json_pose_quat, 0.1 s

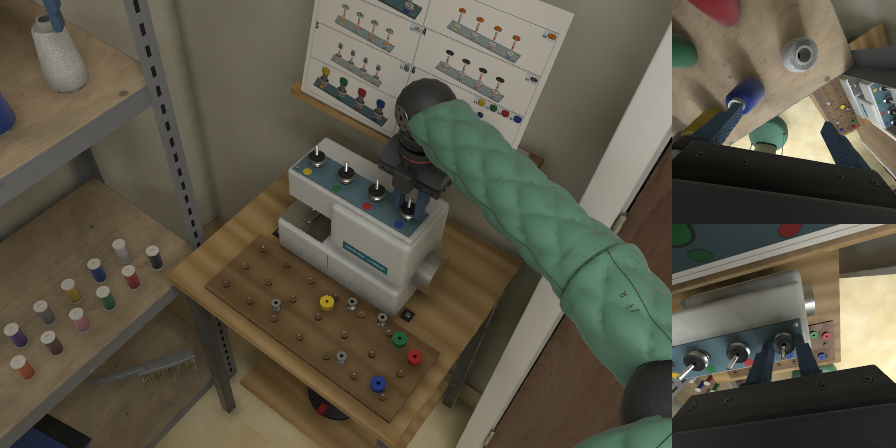R 831 -558 943, 0 0 -100, -66 -75 0, 29. L 901 -9 1260, 0 0 -100, 0 -100 0, 110. Camera 178 -373 1715, 63 -6 -78, -7 -100 2
{"right": {"position": [0.831, -0.558, 0.943], "rotation": [0.000, 0.935, -0.355, 0.002], "gripper": 0.029}, "left": {"position": [0.901, -0.009, 1.260], "rotation": [0.001, -1.000, 0.000, 0.000], "gripper": 0.110}}

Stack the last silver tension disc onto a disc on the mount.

{"right": {"position": [0.832, -0.558, 0.943], "gripper": 0.039}, "left": {"position": [0.902, -0.009, 1.260], "rotation": [0.000, -1.000, 0.000, 0.000]}}
